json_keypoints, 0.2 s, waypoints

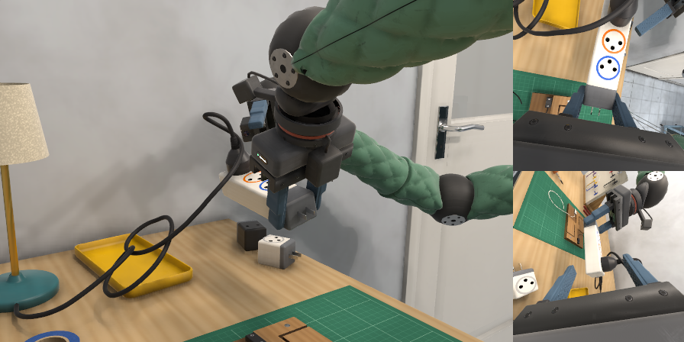R 619 467 188, -59 75 -29, -3 33 94, 86. L 486 548 146, 38 -32 -87, -21 -94 26, 46. Camera 102 1001 322, 69 -69 -21, -71 -71 1
{"right": {"points": [689.9, 376.8, 222.6, 620.5, 449.4, 138.2, 617.2, 484.9, 238.0]}, "left": {"points": [440.7, 586.7, 249.8, 479.0, 516.8, 154.3, 492.7, 578.6, 137.1]}}

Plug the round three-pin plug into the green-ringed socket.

{"right": {"points": [679.2, 352.9, 243.8, 621.0, 419.8, 147.1, 610.6, 464.7, 242.5]}, "left": {"points": [480.9, 593.8, 240.9, 521.8, 534.8, 140.8, 532.6, 588.1, 129.2]}}
